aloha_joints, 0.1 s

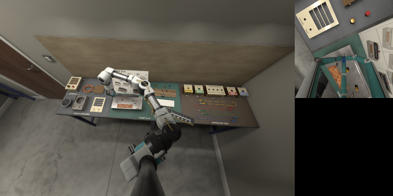R joints 84 14 -81 48 -97 92 -55, 674 -39 139, -4 3 -100, -5 -100 -3, 8, tips 0 -10 199, 9 6 199, -9 5 199. Torso joints 436. Base. Head -35 62. Camera 37 -42 1080, 38 -26 -89, -57 -82 0
[1.471, 0.249, -1.420, 0.829, -1.688, 1.608, -0.952, 0.05, 0.000, -0.010, 0.199, 0.009, 0.006, 0.199, -0.009, 0.005, 0.199, 0.436, 0.000, 0.000, 0.000, -0.606, 1.084]

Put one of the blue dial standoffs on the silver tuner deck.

[1.473, 0.253, -1.428, 0.855, -1.703, 1.597, -0.931, 0.00, 0.000, 0.000, 0.196, -0.006, -0.004, 0.193, 0.006, -0.003, 0.193, 0.436, 0.000, 0.000, 0.000, -0.603, 1.085]
